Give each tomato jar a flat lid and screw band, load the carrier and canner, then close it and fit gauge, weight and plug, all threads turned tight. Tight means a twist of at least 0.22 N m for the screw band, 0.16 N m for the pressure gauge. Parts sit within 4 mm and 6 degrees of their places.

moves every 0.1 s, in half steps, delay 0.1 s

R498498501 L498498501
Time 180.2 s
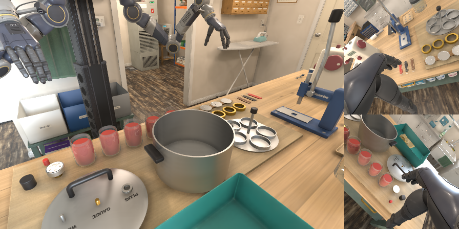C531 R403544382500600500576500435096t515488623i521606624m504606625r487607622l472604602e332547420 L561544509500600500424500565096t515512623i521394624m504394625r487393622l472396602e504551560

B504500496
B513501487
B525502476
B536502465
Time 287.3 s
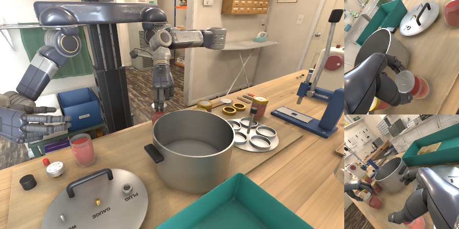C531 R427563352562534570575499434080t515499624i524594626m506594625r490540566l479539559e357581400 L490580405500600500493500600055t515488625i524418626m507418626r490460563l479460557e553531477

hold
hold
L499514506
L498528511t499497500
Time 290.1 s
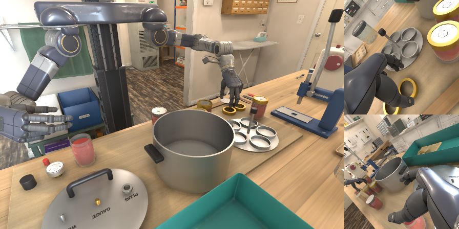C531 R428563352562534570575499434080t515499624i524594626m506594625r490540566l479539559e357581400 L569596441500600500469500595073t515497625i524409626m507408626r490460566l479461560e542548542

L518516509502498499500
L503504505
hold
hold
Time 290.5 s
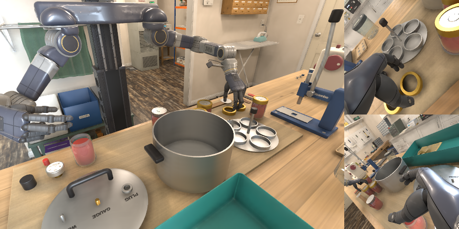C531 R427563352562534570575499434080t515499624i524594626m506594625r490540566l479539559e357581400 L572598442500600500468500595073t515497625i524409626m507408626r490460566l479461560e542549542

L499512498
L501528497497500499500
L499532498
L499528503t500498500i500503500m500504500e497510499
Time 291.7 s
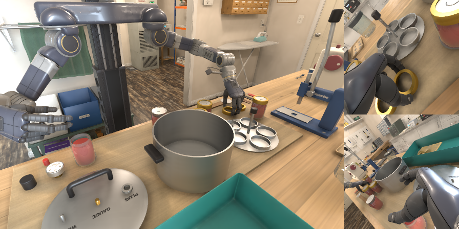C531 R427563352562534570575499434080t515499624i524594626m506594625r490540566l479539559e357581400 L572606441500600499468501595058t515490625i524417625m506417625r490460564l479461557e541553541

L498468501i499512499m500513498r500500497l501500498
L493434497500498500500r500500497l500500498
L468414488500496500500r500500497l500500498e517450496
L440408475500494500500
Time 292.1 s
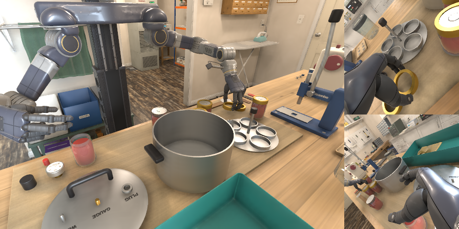C531 R428563353562534570575499434080t515499624i524594626m506594625r490540566l479539559e357581400 L569595440500600499466501594058t515491625i524418625m506418625r490460560l479461555e543547541

L423412467500490500500t501477497m500511498r500499497l500499498
L415420466500488500500
L404444461500488500500e531452456
L395470455500488500500r499499498l500499498e536458435
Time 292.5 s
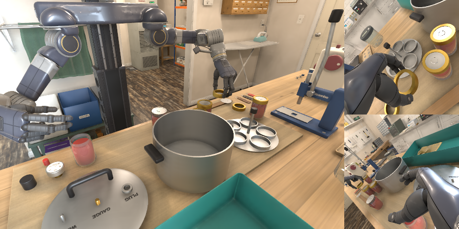C531 R427563352562534570575499434080t515499624i524594626m506594625r490540566l479539559e357581400 L550578432501600499459501591058t515491625i524418625m506418625r490459558l479460553e548536535

L391488452500486500500e539472414
Re502502499 L389496452500486500500e538480391
L389498452498486501500t500478497r500498499l500499499e530480372
L389500452498486501500e519478355
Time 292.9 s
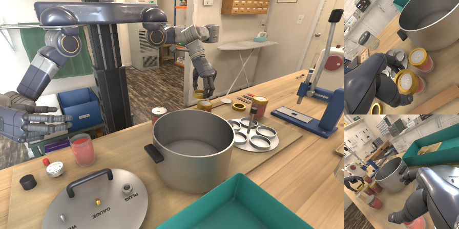C531 R427563352562534570575499434080t515499624i524594626m506594625r490540566l479539559e357582400 L526577422501600500450501587058t515491624i524418625m506418625r490458556l478459551e556530511

L389502452498486501500
L389502452500486500500
L390504453501486502500e461490334
L396506456498488501500e448492354
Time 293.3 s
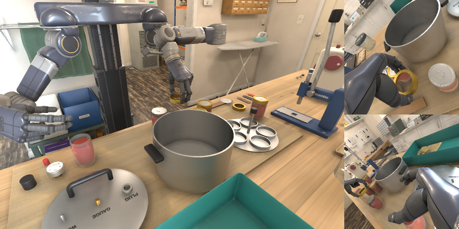C531 R427563352562534570575499434080t515499624i524594626m506594625r490540566l479539559e357581400 L502578411500600500441500581058t514491624i524418625m506418625r490457556l478458550e552527476

L418512468498490501500e448504390
L446516481500494500500e459512428
L473512492e479508466
Le494500492
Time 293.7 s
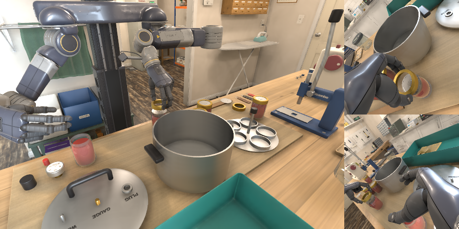C531 R427563352562534570575499434080t515499624i524594626m506594625r490540566l479539559e357581401 L489581405501600500437500578058t514491624i524418625m506418625r490457556l478458550e544528458

L502500503498500501500
hold
L501498502502500503500
L507504496514500510500
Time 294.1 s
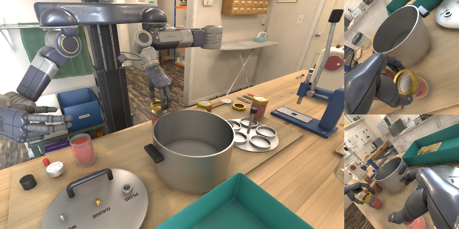C531 R427563352562534570575499434080t515499624i524594626m506594625r490540566l479539559e357582400 L489581405500600500437500578058t514491624i524418625m506418625r490457556l478458550e544528459

L512508489525500519500
L509512492524500518500
L504512499515500512500
L497506507
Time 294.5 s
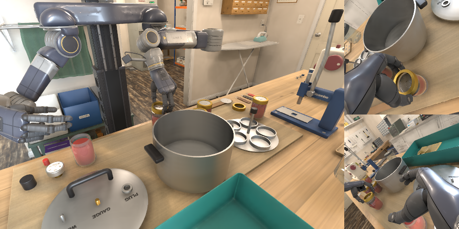C531 R427563352562534570575499434080t515499624i524594626m506594625r490540566l479539559e357582400 L490583404488598516438480576058t514491624i524418625m506418625r490457556l478458550e545532460

L493502512499500498500
L493504512489500491500
L495506511480500484500e494490492
L494508509479500483500e491490487
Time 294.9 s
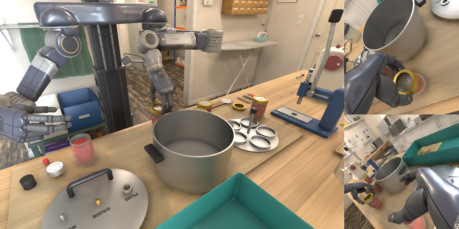C531 R427563352562534570575499434080t515499624i524594626m506594625r490540566l479539559e357581400 L489584405494599509437489577058t514491624i524418625m506418625r490457556l478458550e545531460

L496508508480500484500e491496487
L499510506488498493500e497500495
L502508503496496501500e500506500
L502506503e501506502
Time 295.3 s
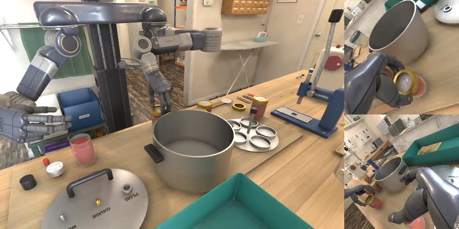C531 R427563352562534570575499434080t515499624i524594626m506594625r490540566l479539559e357581400 L489586406500600499436501577058t514491624i524418625m506418625r490457556l478458550e543531458

hold
hold
L501504502503548501500t502474496i498512498m500514497
L499508503503594501500t503471495i498514498m500515496e553494597
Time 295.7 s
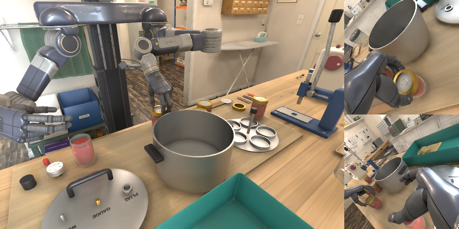C531 R427563352562534570575499434080t515499624i524594626m506594625r490540566l479539559e357581400 L489587405500600501447500585058t514491624i524419625m506418625r490457556l478458550e546531462

Re502500499 L500508507501604502500t503470495e552494610
Re500500500 L500510507501598502500m500514497e536488597
L499510506501590502500t501471495m500515497e522476572
L501510504501580502500e512482550
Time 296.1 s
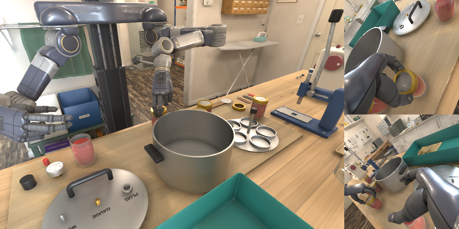C531 R427563352563534570575499434080t515499624i524594626m506594625r490540566l479539559e357581400 L489587406500600500524500597057t516490624i523418625m506418625r490457556l478458550e554526481

L501510504501572502500
L502510506501570502500
L502510506501572502500e503540501
Re501496502 L502510506503574501500e497540485
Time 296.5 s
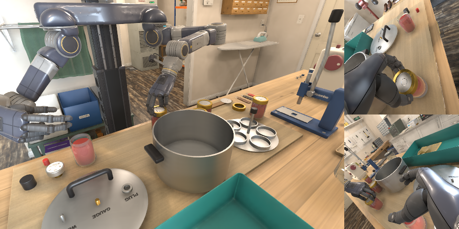C531 R427563352562534570575499434080t515499624i524594626m506594625r490540566l479539559e357581400 L489587405500600500565500576057t516490624i523418625m506418625r490457556l478458550e555530485

L502510506502580499500e492546469
L502510506502594499500e483546446
L502510506503604501500t500471495e473536424
L502508506503610501500e463522409
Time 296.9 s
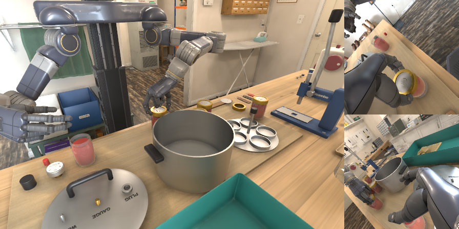C531 R427563352563534570575499434080t515499624i524594626m506594625r490540566l479539559e357582400 L489587406500600500598500519057t515490624i523418625m506418625r490457556l478458550e552538475

L503508505502614499500e453506401
L503504505502614499500e446498404
L503500505502600499500t500481498i500509499m500510498
L502500503501556502500t500495500i500502500m500503500
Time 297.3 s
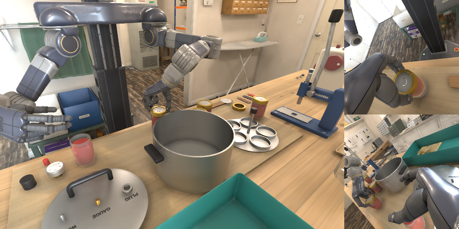C531 R427563352562534570575499434080t515499624i524594626m506594625r490540566l479539559e357581400 L489587406500600500582500443057t514491624i523419625m506418625r490457556l478458550e541538456

L502498503500502500500t500501500i500499500m500499500e498496497
L502498503499446498500t500502500i499498500m500498500e528498539
L502500503499406498500t501503500i499497500m500497500
L502500503500390500500t501505500i500495500m500495500r500501501l500500501e549504588
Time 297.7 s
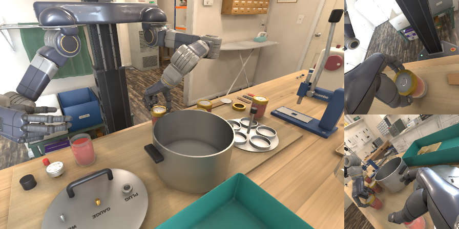C531 R427563352562534570575499434080t515499624i524594626m506594625r490540566l479539559e357582400 L489587406501600500596499470063t514494624i523416625m506415625r490457556l478458550e546538463

L499500503498388501500t501509500i500489500m500489500r500502504l500502504
L499500503498390501500t500507500l501502506e536482589
L499498503498396501500t500504500m500495500r500501506l500501503e527454576
L499496503498412501500l501502503e513436549
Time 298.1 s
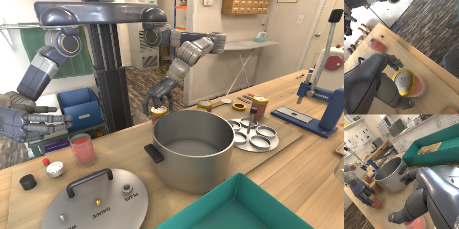C531 R427563352562534570575499434080t515499624i524594626m506594625r490540566l479539559e357581400 L489587406500600501587499550082t515502624i523405625m506405625r490459560l478460555e554533482

L498498501498426501500r500500502l501502503
L500500500498430501500t500499500r500500502l501501503e495426511
L499500503500434500500r500500502e493438500
L498498504500436500500r500500502e498492494
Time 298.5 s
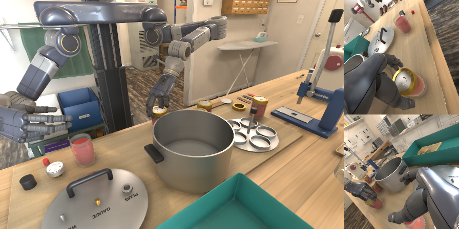C531 R427563352562534570575499434080t515499624i524594626m506594625r490540566l479539559e357581400 L489587406500600501550499587081t515501624i523405625m506405625r490459564l479461558e554518485

L498498504500436500500r500500502l500500501e502546484
L500498500497430499500e499584469
Re500500500 L502498499497416499500r500501501e488594446
L502498499499404498500t500495500i501505500m500504500
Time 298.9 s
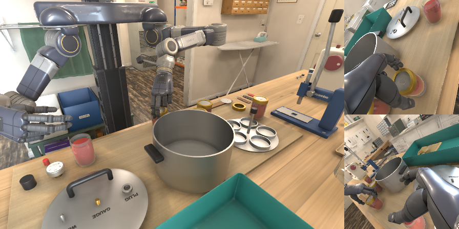C531 R427563352562534570575499434080t515499624i524594626m506594625r490540566l479539559e357581400 L489587406499600500498500600081t515501624i523405625m506405625r490459566l478461559e553533479

L500498500499396498500t500487500i501513500m500512500
L498498501499398498500i500513500m500512500
L499498503499434498500t500488500i500512500m500512500e461508430
Lt500496500i499502500m500501500
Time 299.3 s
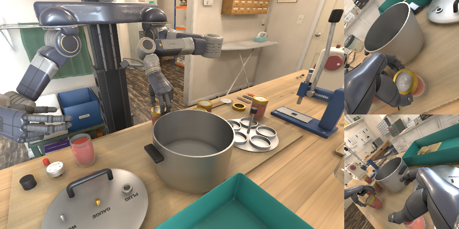C531 R427563352562534570575499434080t515499624i524594626m506594625r490540566l479539559e357581400 L489587406499600499437500578060t514491624i524417625m506416625r490460566l478461559e544537459

Lt502484499i499506500m500505499r500499498l501499498
Lt503473496i499511499m500510497r500500497
Lt502471495i499513499m500512497r500500497l501499497
L498500501502508499500t501470494i499517498m500515497r500500497
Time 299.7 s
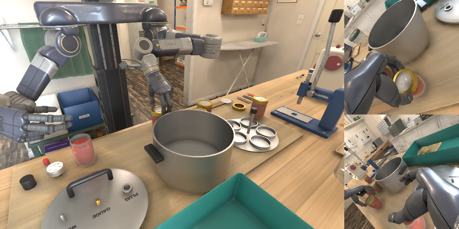C531 R427563352562534570575499434080t515499624i524594626m506594625r490540566l479539559e357581400 L489587406500600499436500577057t516489624i524417625m506416625r490460563l479460557e544537459

L500504500502546499500m500516497r500500497l500500498
L501510504501588502500r500500497l500500498e553490597
L503512508501602502500r500500497l500500498e550488611
L501512509503602501500e537486598
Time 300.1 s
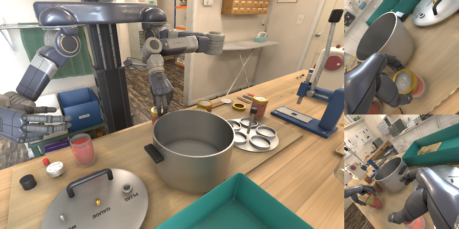C531 R427563353562534570575499434080t515499624i524594626m506594625r490540566l479539559e357581400 L489587406500600500483500599057t515488624i525417625m506416625r490460560l479460554e552535474

Re502500499 L502514506503592501500r500499497l500499498e523478574
L502514506501580502500e513482549
L502512506501574502500e506498527
L502512506503574501500r499499499l500499498e501522509
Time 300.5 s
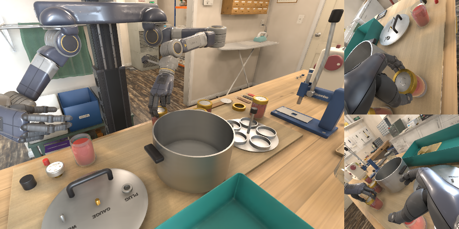C531 R427563352562534570575499434080t515499624i524594626m506594625r490540566l479539559e357581400 L489587406500600499545501589057t514489624i525418625m506417625r490459557l479459552e555530486

L501512504503574501500e497548495
L501512504503576501500e491580482
L501512504503586501500r500499499e482582462
L501512504504598499500e475554437
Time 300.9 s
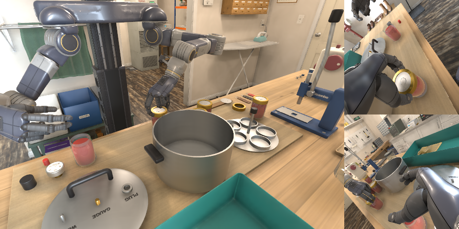C531 R427563353562534570575499434080t515499624i524594626m506594625r490540566l479539559e357581400 L489587406500600499586501550057t515489624i525418625m506417625r490458556l478458551e553543482

L501512504504608499500e468520416
L501512504503612501500e461502406
R513500513 L501510504502614499500e455478400
R537502531 L499506503502614499500e446470401
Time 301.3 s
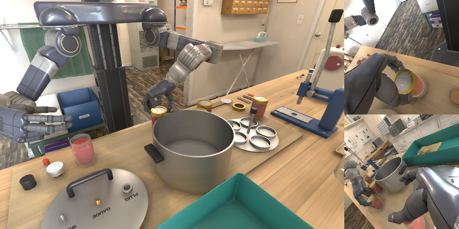C531 R428563353562534570575499434080t515499624i524594626m506594625r490540566l479539559e358582401 L489588406500600499596500471057t515489624i524418625m506417625r490458556l478458551e546543463

R562506550 L499488503502584499500
R581506564 L499462503502534499500
R590506574e524530522 L501442504502484499500e508470504
R593506578 L502436503500446500500t503469494r500499500e529470536
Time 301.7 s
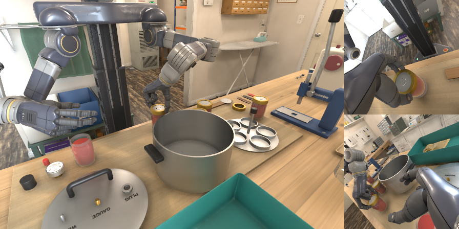C531 R445565365562534571575500434080t515499624i524594626m506594625r490540566l479539559e362589406 L489581405500600500583500444057t515489624i525418625m506417625r490458556l478458551e541538456

R590506574501500502500 L504440502500428500500e536492553
R590508574 L503448501500422500500e533496553
R591510572 L502454499500420500500e534490562
R591510572 L501454497500420500500e530476559
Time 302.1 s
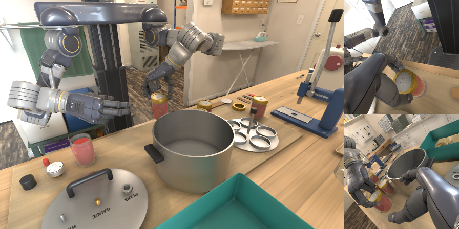C531 R465567381562534571575501434080t515499624i524594626m506594625r490540566l479539559e369594409 L490570405500600501600500498057t515489624i525418625m506417625r490457556l478458551e549535468

R584508569 L502454499500420500500e527464562
R575506563 L502456499499420498500
R560508554 L500458500497426499500
R544514545 L500464500498438501500e508452540
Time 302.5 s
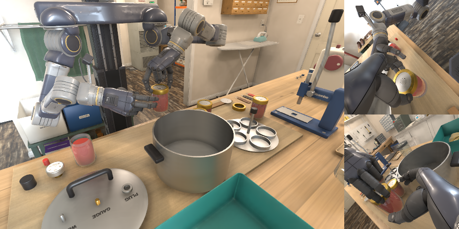C531 R482569395562534571575501434080t515499624i524594626m506594625r490540566l479539559e375596410 L491561404500600500584500554057t515489624i525418625m506417625r490457556l478458551e554526480

R533516538 L500474500501458502500
R530518538 L498488501501480502500
R528516534t500508500i500492500m500492500 L498496501
R522514529t500512500i500489500m500488500
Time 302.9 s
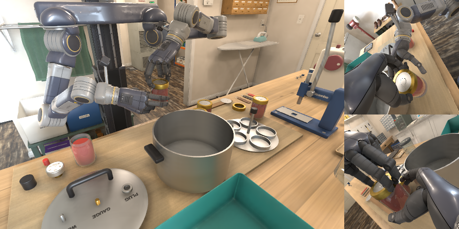C531 R489572402562534571575501434077t515501625i524592626m506592625r490540566l479539559e379599413 L491558404499600500572500570057t515489624i525418625m506417625r490457556l478458551e554521483

R512508518t500511500i500489500m500488500
R504502509t500511500i500490500m500490500
Rt500503500i499499500m500499500
Rt500515499i499496500m500495499r500500497l500500498
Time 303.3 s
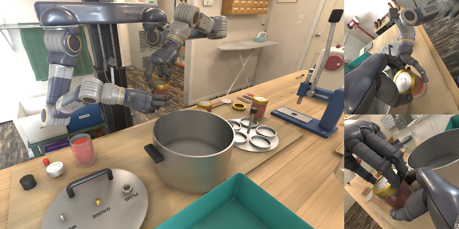C531 R491574405562534571575501434059t515509625i524582626m506583626r490540566l479539559e380600414 L491558404499600500572500569057t515489624i525418625m506417625r490457556l478458551e554521483

Rt501526496i499491499m500490497
Rt502528496i499488499m500487497r500500497l501500497
Rt502529495i499484498m500483497r500500497 L498496501499522498500
Rr500500497l501501498 L498496501499558498500
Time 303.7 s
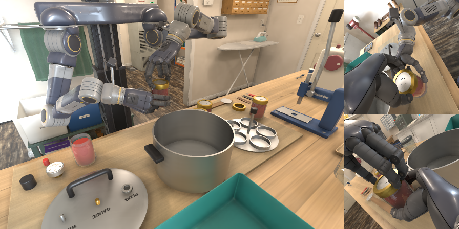C531 R491573405562534571575500434056t515512624i524583626m507583625r490540562l479539556e380600415 L491558404500600500576500565057t516489624i525418625m506417625r490457556l478458551e554522482

R498500501i499484498r500500497l500500498 L498496501500584500500e483538435
Rt502529494r500500497l500500498 L498498501501592502500
L498496501500572500500
Rm499484496r500501497l500501498 L497496502500534500500e485502467
